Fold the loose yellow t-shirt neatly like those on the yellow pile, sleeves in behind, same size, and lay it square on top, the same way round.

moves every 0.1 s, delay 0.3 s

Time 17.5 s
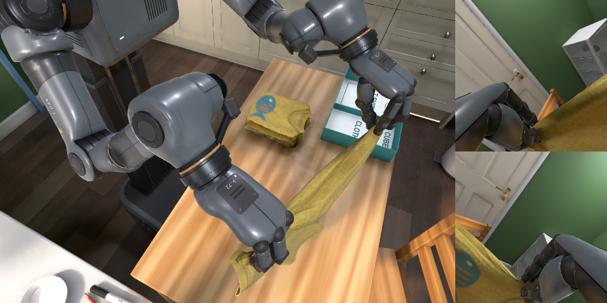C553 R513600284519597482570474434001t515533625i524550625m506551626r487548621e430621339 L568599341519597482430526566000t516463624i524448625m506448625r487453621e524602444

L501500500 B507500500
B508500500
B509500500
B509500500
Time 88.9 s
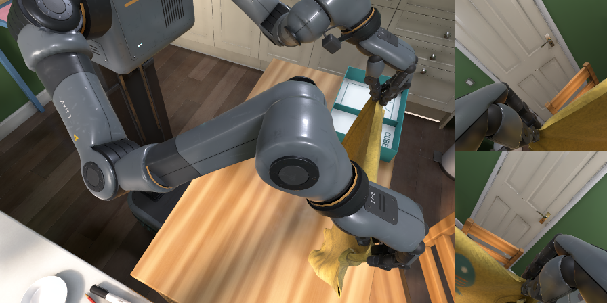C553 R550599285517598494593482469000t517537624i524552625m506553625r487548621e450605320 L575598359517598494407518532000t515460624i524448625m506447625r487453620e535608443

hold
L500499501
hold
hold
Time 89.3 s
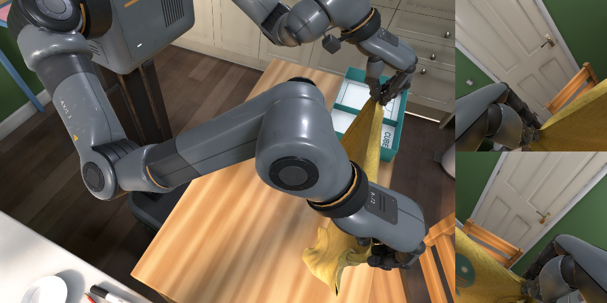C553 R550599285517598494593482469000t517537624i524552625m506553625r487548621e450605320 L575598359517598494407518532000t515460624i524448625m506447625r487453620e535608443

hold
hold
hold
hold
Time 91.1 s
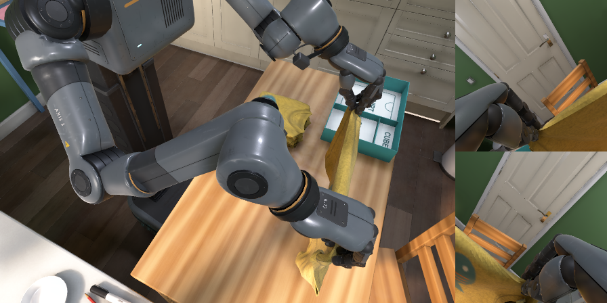C553 R541609288519598493593479469000t517537624i524552625m506553625r487548621e438616324 L566608362520598493407521532000t514459624i524448625m506447626r487453620e531615450

R478516508500500499500 L478516508499500499500
R479516508 L478516508500500499500
R479516508499499499500 L478516508500500498500
R478516507 L478516507e493507511
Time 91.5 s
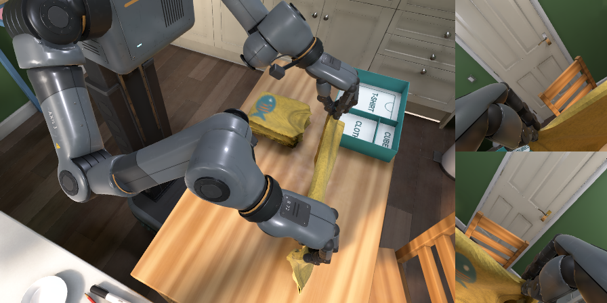C553 R532617291522597493592477469000t517537624i524552625m506553625r487548621e428623328 L557616366521597492408523531000t514459624i524449625m506446626r487453620e526620455

R478516507500500499500 L478516507500500499500
R479516507500500498500 L479515507
R480514508 L480515508500500499500
R480513508500500499500 L480513507
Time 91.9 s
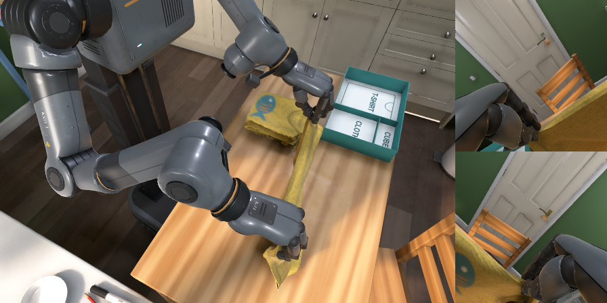C553 R522624295523597492592475470000t517537624i524552625m506553625r487548621e416627334 L547623369523597492408525531000t513458623i524450625m506446626r487453620e522625460

R481512507500500499500 L480512507500499499500
R481512506500500499500 L480512507
R480512506500500499500 L480512506499500499500
R480512507 L480512506e495503509
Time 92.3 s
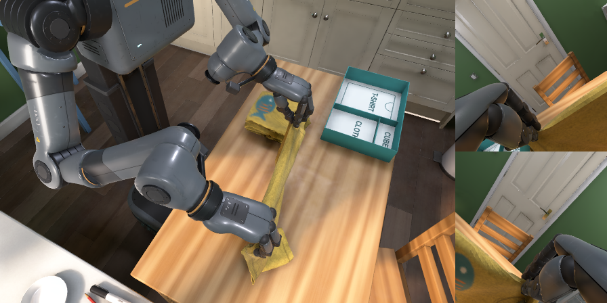C553 R513630298526596491591473469000t517537624i524552625m506553625r487548621e406631341 L538629372525596491409527531000t513458623i524450625m506446626r487453620e518628465

R481512508500500499500 L481512507500500499500
R482512507499500499500 L481512507500500499500
R481512507499500499500 L481512507500500499500
R481511506500500499500 L481511507500500499500
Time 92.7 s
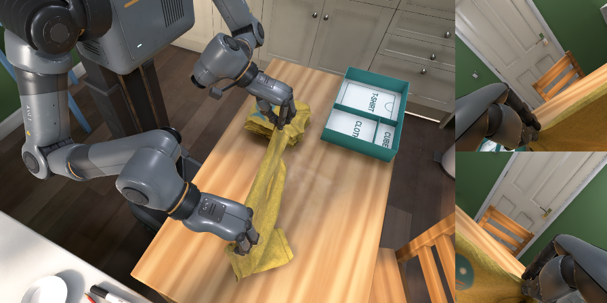C553 R504636300527596491591471469000t517537624i524552625m506553625r487548621e396631348 L529635375527596490409529530000t513458623i524450625m506446626r487453620e514630468

R483509506500500499500 L483510506500500499500
R485507505500500499500 L485507505500500499500
R487506505500500499500 L487506505500500499500e489505505
R487506505500500499500 L487506505500500499500e482507507
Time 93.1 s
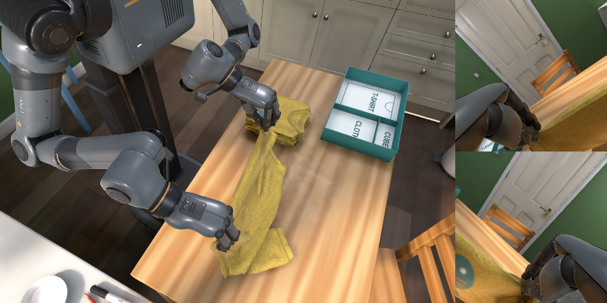C553 R496641303529595490590469470000t517537624i524552625m506553625r487548621e386631356 L521640378529595490410530530000t513458623i524450625m506446626r487453620e511631471

R487505505499500499500 L487506505500500499500e478508508
R486505505499500499500 L486506505499500499500e476508508
R486505504500500499500 L486506505499500499500e476507508
R488505504500500499500 L487505504500500499500e477505508
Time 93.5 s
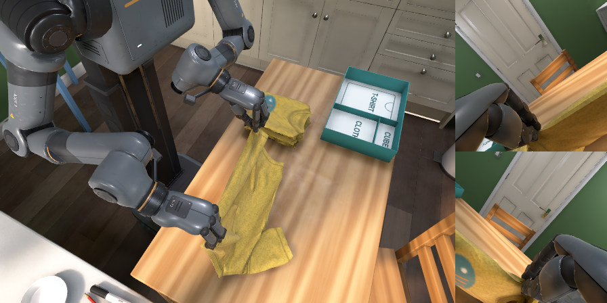C553 R490644306530595490590468470000t517537624i524552625m506553626r487548621e380629362 L515643380530595490410532530000t513458623i524450625m506446626r487453620e505633473

R493504503 L493503503500500499500e486503505
L498501501
hold
hold
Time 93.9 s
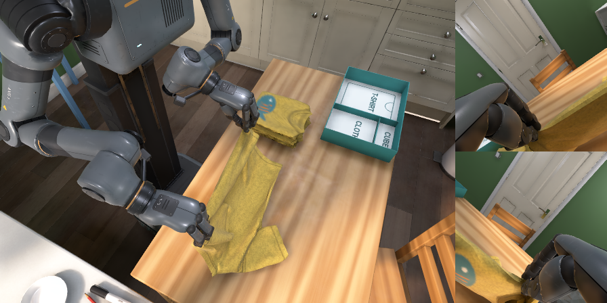C553 R484646307532594489589466470000t517537624i524552625m506553626r487548621e374626367 L509645382532594489411534530000t513458623i524450625m506446626r487453620e495636476

hold
hold
hold
hold
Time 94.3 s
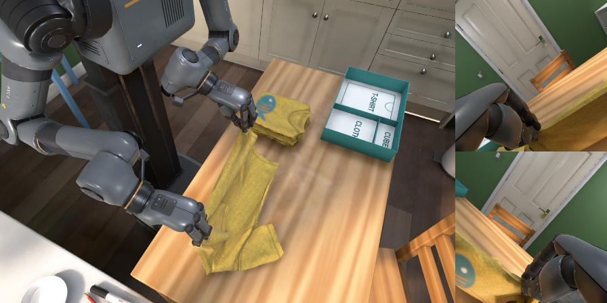C553 R484646308532594489589466470000t517537624i524552625m506553626r487548621e374626368 L509645382532594489411534530000t513458623i524450625m506446626r487453620e494637477

hold
R506500498502500504500 L506501498502500505500
R512501496504500509500 L512501496503500510500
R515502494504500512500 L516501495504500512500
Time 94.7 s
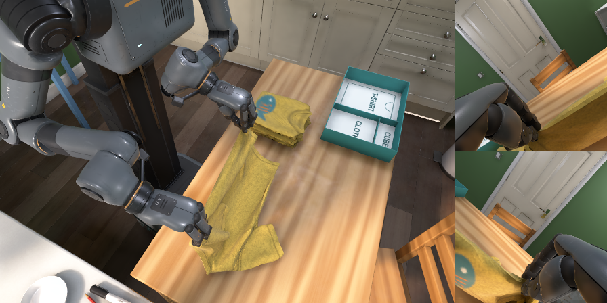C553 R483646308532594489589466470000t517537624i524552625m506553626r487548621e374626368 L508645382532594489411534530000t513458623i524450625m506446626r487453620e494637477

R515502494504500513500 L516501495504500512500
R515501495504500512500 L515501495504500511500
R514501495504500512500 L515501496504500511500
R514501495504500512500 L515501496504500512500
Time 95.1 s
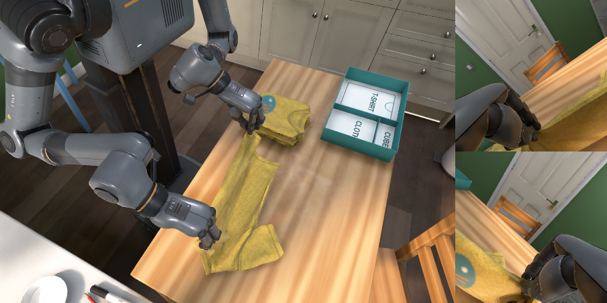C553 R488647306519598494593480469000t517537624i524552625m506553625r487548621e380628359 L513646380518598494407519531000t513458623i524450625m506446626r487453620e493637474

R514502495504500512500 L515502495504500512500
R515507495503500511500 L515507495504500510500
R515511494503500509500 L515512495503500509500e506498491
R515513495503500508500 L515514495503500508500e513497495
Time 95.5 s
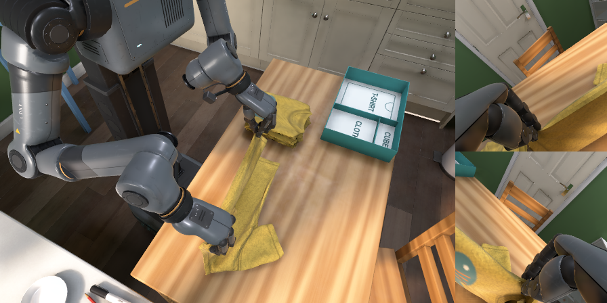C553 R494648304501600500595499468000t516537624i524552625m506553625r487548621e391629346 L519647378500600499405500532000t513458623i524450625m506446626r487453620e493638469

R515514495503500508500 L515514495503500508500e517495495
R516514495503500509500 L516514495503500509500e515496494
R516514495502499509500 L516515495503500509500e515495495
R515514495502499508500 L515515495502500508500e517494496
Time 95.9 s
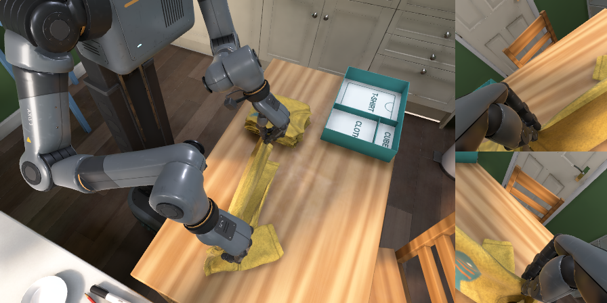C553 R500653302486599505594515468000t516537624i524552625m506553625r487548621e402628337 L525652376486599505406485532000t513458623i524450625m506446626r487453620e496637464

R515514495503500507500 L515514495502500508500e514495495
R515514495502500506500 L514513495502500506500
R514513495501500504500 L514513495501500504500
R513513495501500503500 L513513495501500503500
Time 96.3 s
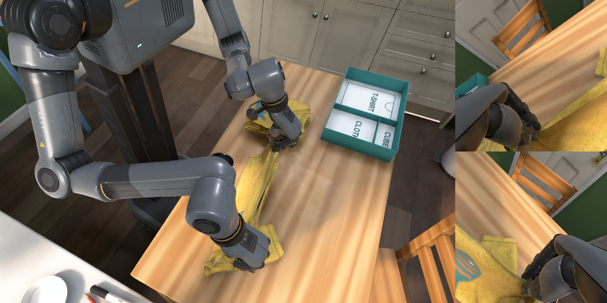C553 R506659300473596509591528470000t516537624i524552625m506552625r487548621e414626332 L531658374473596509409472531000t513458623i524450625m506446626r487453620e503635462

R514513495501500503500 L513513496501500502500
R514513495500500502500 L514513496501500502500
R514513495500500502500 L514513495501500503500
R514513495501500503500 L514513495501500503500
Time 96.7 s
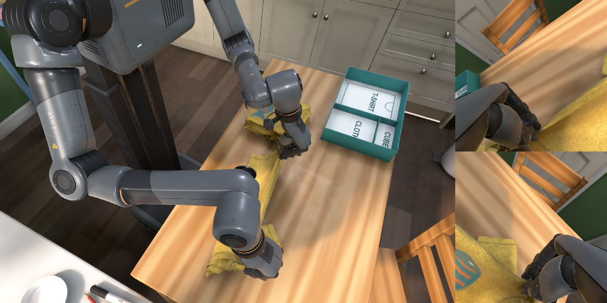C553 R512665298467594511589535470000t516536624i524551625m506552625r487548621e423625330 L537664372467594511411465530000t513458623i524450625m506446626r487453620e506633459

R514513495501500503500 L514513495500500503500
R514513495501500502500 L514514496501500503500
R514512496500500502500 L513513496501500502500e512493496
R513509496 L511509496e515492499
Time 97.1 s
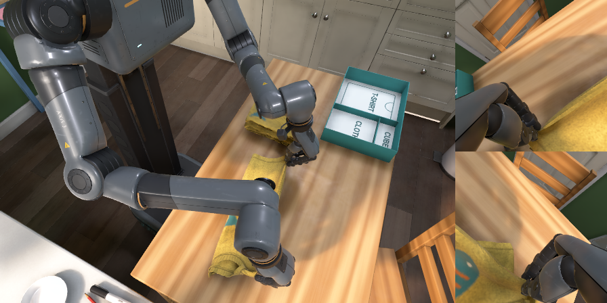C553 R518671296462592513587540471000t516536624i524551625m506552625r487548621e431623329 L543670370463592513413460530000t513458623i524450625m506446626r487453620e509632456

R511506496 L512506496e513493499
R510505497500500500500 L511505496e508495497
R510505496 L510505497
R511504496 L510505497
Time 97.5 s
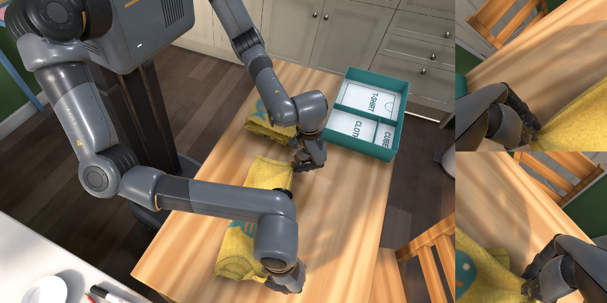C553 R524676294460591513586542471000t516536624i524551625m506552625r487548621e440620329 L549675368460591514414458529000t513458623i524450625m506446626r487453620e513629454

R510504496 L510505497
R506503498 L506503498
hold
hold
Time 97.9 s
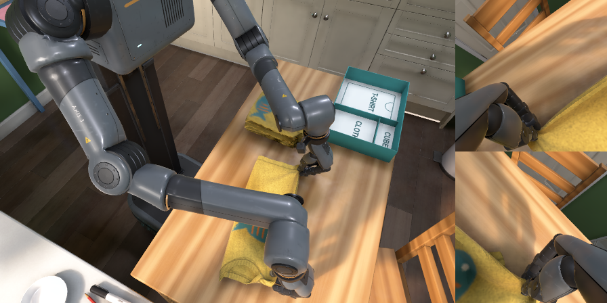C553 R529678292460591513586542471000t516536624i524551625m506552625r487548621e446617329 L554677367460591514414458529000t513458623i524450625m506446626r487453620e516627452

hold
hold
R503501499 L503501499500500501500
R506501498 L506501498
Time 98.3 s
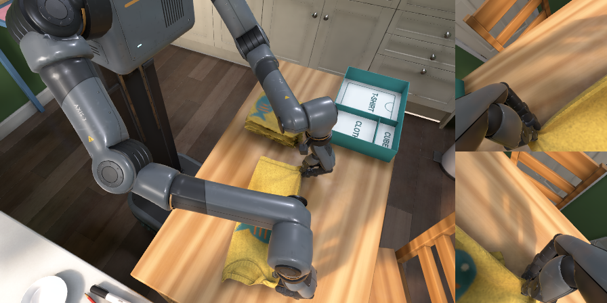C553 R530678292460591513586542471000t516536624i524551625m506552625r487548621e448616329 L555677366460591514414458529000t513458623i524450625m506446626r487453620e517626451

R507501498500500501500 L507501497500500501500
R507501497 L506501498
R507501498501500501500 L506501498500500501500
R507500498 L506501498
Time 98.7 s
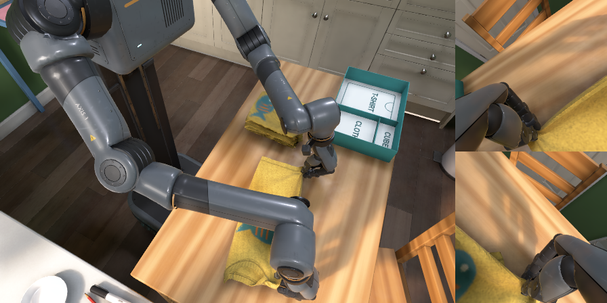C553 R531679292460591513586542471000t516536624i524551625m506552625r487548621e449616329 L556678366459590514414457529000t513458623i524450625m506446626r487453620e517626450

R506501498500500501500 L506501498501500501500
R506501497 L506501498
R507501497 L507501497
R507501498500500501500 L506501498500500501500
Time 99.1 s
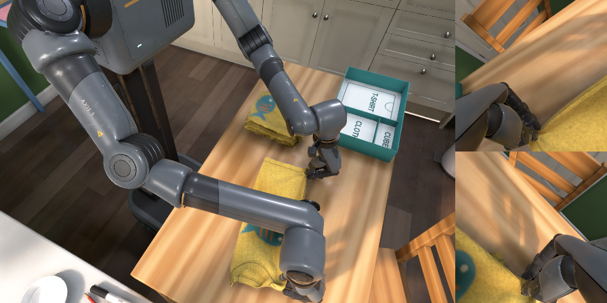C553 R534679291458590514585544471000t516536624i524551625m506552625r487548621e454612330 L559678365458590514415456529000t513458623i524450625m506446626r487453620e519625448

L503500499
hold
hold
hold
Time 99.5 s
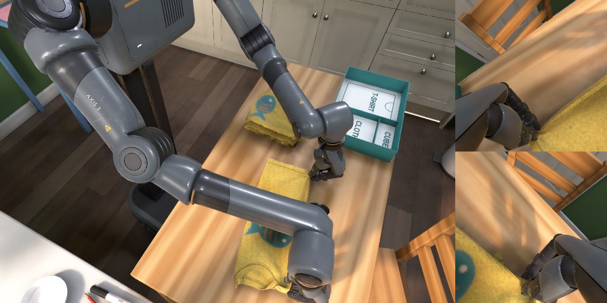C553 R537680290457589515584545471000t516536624i524551625m506552625r487548621e460609331 L562679364457589514416454529000t513458623i524450625m506446626r487453620e520623446

hold
hold
R492491503500500498500 L493491503499500498500
R484481506499500496500 L485481506499500496500
R478477507498500495500 L480477508499500495500
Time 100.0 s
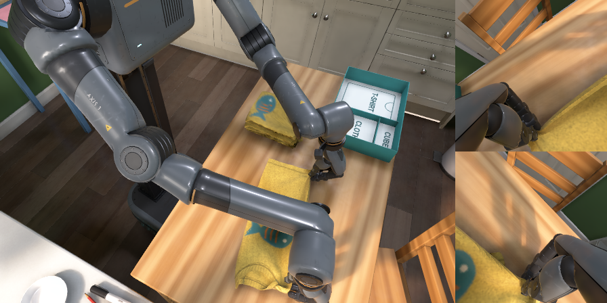C553 R537680290457589514584545471000t516536624i524551625m506552625r487548621e460608331 L562679364457589514416454529000t513458623i524450625m506446626r487453620e520623445

R478476508498500495500 L479476507498500495500
R480477507499500495500 L481478507498500495500
R482478507499500496500 L483479507499500496500
R481479507499500496500 L483479507499500496500
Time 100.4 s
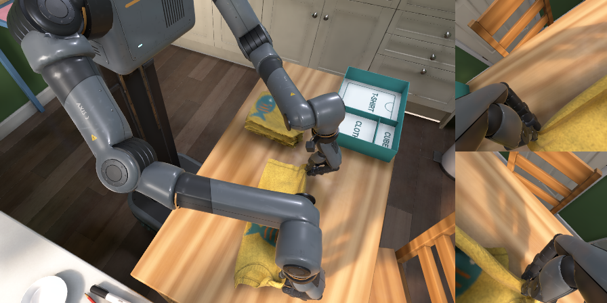C553 R532673291462592513587540471000t516536624i524551625m506552625r487548621e448616329 L557672366462591513413459529000t513458623i524450625m506446626r487453620e518626450

R480479506499500495500 L481478506499500495500
R480479507499500494500 L480478506498500494500e497503510
R480479507498500493500 L480480507498500493500
R480480507497500492500 L480481508498500492500
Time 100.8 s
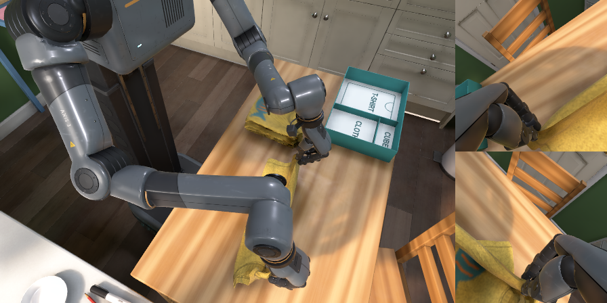C553 R524664294469594510589533470000t516536624i524551625m506552625r487548621e434621328 L549663368469594510411467530000t513458623i524450625m506446626r487453620e514629456

R480481507497500492500 L480481507497500492500
R479481508498500492500 L480480507497500492500
R479481508498500492500 L480481507498500492500
R480481507497500492500 L480481507497500492500
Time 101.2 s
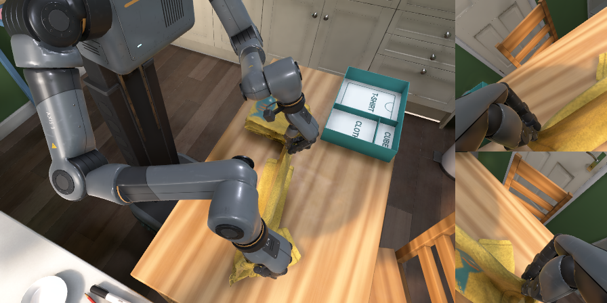C553 R515655297480598506592521469000t516537624i524551625m506552625r487548621e421625330 L540654371479598507408478531000t513458623i524450625m506446626r487453620e512631461

R480482507497500491500 L480482507497500491500
R479489507498500491500 L479489507498500491500
R478497508498500492500 L477496508498500492500e498501509
R477500508497500492500 L477500508497500492500
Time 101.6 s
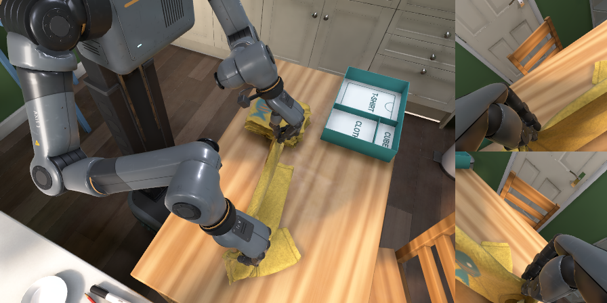C553 R506646300492600502594508468000t516537624i524552625m506552625r487548621e408627335 L532646374492600502406492532000t513458623i524450625m506446626r487453620e510632464

R477500508497500492500 L477500508497500492500
R478500508497500491500 L477500508497500492500
R478501508497500491500 L477500507497500492500
R478501508498500492500 L477501508498500491500e490504506
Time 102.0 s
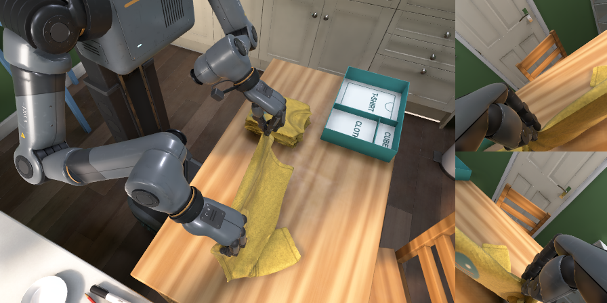C553 R497644303506600498594494468000t516537624i524552625m506553625r487548621e395629343 L522643377506600498405506532000t513458623i524450625m506446626r487453620e509632468

R479500507498500492500 L479501508498500492500e484506507
R487500505 L487500504498500495500e488504505
R495500502499500499500
L501501500
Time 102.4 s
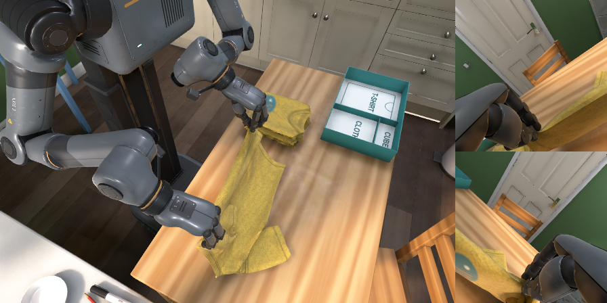C553 R488644306519598494593480468000t516537624i524552625m506553626r487548621e381628356 L513643381519598493407520531000t513458623i524450625m506446626r487453620e505634471

R502501499
hold
hold
R499499501
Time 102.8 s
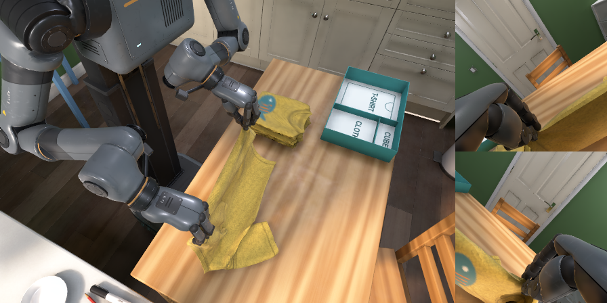C553 R484644307523597492592476469000t516537624i524552625m506553626r487548621e377627361 L510643381523597492408525531000t513458623i524450625m506446626r487453620e502635473

hold
hold
R507500498502500505500 L507500497502500505500e491503497
R513499496504500509500 L514499495504500510500e484506494
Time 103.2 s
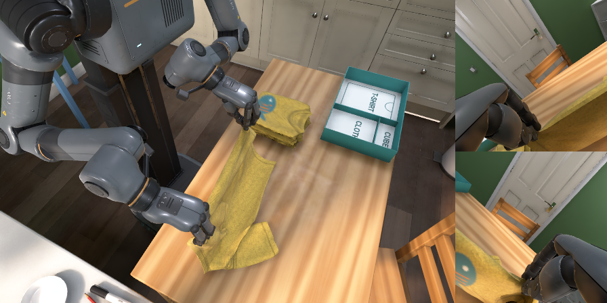C553 R484644307523597492592476469000t516537624i524552625m506553626r487548621e377627361 L510643382523597492408525531000t513458623i524450625m506446626r487453620e502635473

R517499493504499511500 L517500494504500512500e488504491
R517500493504499512500 L518499494504500511500
R517499494504500512500 L517499495504500511500
R516500495503500512500 L516500495504500511500
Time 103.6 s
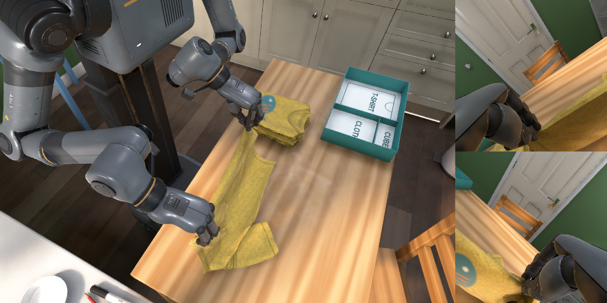C553 R487643307516599495593483468000t516537624i524552625m506553626r487548621e381628355 L512643381516599495407517532000t513458623i524450625m506446626r487453620e499636471

R515505495503500510500 L516505495503500510500
R515511494503500509500 L516511495503500509500
R516514494503500509500 L516515495503500508500e509498495
R516514495503500508500 L516515495503500508500e511497495
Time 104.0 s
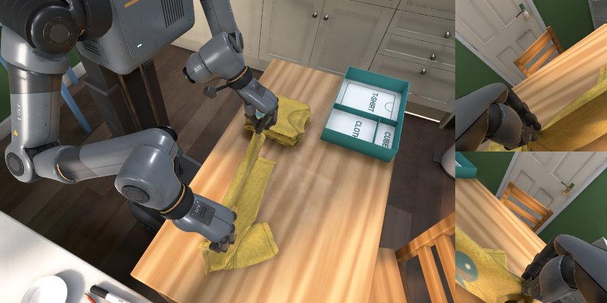C553 R494644304498600501595502468000t516537624i524552625m506553626r487548621e394627341 L519643378498600501405498532000t513458623i524450625m506446626r487453620e498636466

R516514495503500508500 L516515495503500509500e506497494
R515515495502500508500 L515514495502500509500e504497493
R515515495502500508500 L515515495502499508500e510496494
R515515495503500508500 L515515495503500507500e511496494
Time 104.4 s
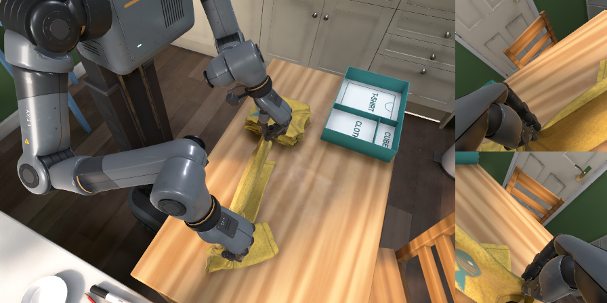C553 R500649302485599505594516469000t516537624i524552625m506552625r487548621e405626334 L526649376485599506407484532000t513457623i524450625m506446626r487453620e501636463

R516514495502500506500 L516514495502500506500e508497494
R515513495501500504500 L515514495501500504500
R514513495501500503500 L513514496501500503500
R513513495501500503500 L513513496501500503500
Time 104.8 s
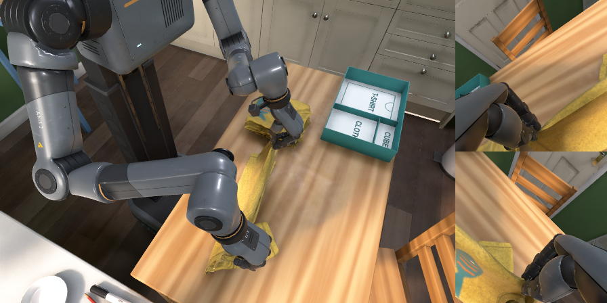C553 R507656300472596510591529470000t516537624i524551625m506552625r487548621e416624330 L532655374472596510410470531000t513457623i524450625m506446626r487453620e504634460

R514513495500500503500 L514513495501500502500e512494498
R515514495500500502500 L514514495501500502500e517492500
R515514495501500502500 L515514495500500503500e514493498
R514513496501500503500 L514513495500500503500
